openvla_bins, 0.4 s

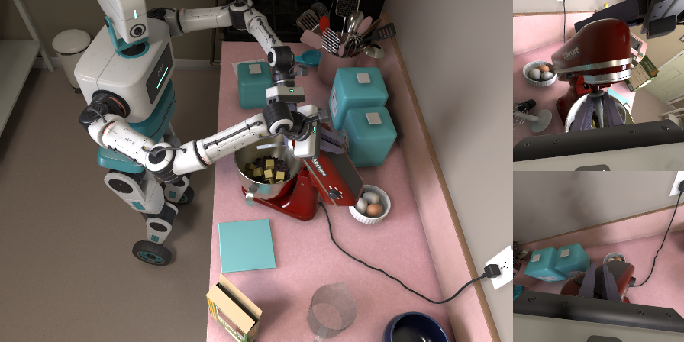R 228 -68 1094, 69 21 70, -9 97 -20, 14. L 108 -87 1192, 14 99 5, -69 13 -72, 25. Base. Camera 1186, 3 -57 -82

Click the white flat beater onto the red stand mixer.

128 128 128 128 128 128 28 128 128 128 128 128 128 0 128 128 128
